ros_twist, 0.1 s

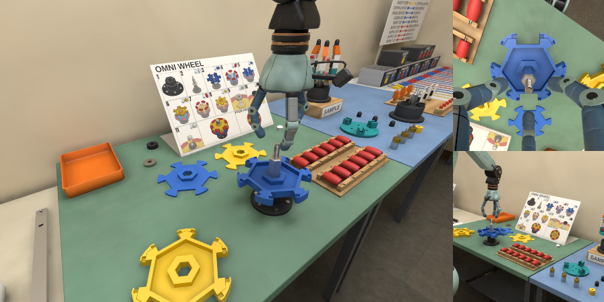R 388 2 180, 0 1 -100, 18 98 1, 58, tips 0 -38 147, 32 18 149, -31 18 149. Base. Camera 183 350 376, 62 -60 -51, -71 -71 -2

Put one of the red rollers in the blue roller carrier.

twist: {linear: {x: -0.004, y: -0.111, z: 0.047}, angular: {x: 0.06, y: -0.03, z: 0.00}}
gripper: {position: 0.049}
thumb: {thumb_x: 0.000, thumb_y: 0.000, thumb_z: 0.000}
index: {index_x: -0.018, index_y: -0.007, index_z: -0.001}
middle: {middle_x: 0.016, middle_y: -0.012, middle_z: -0.005}
cmd_vel: {linear: {x: 0.000, y: 0.000}, angular: {z: 0.00}}
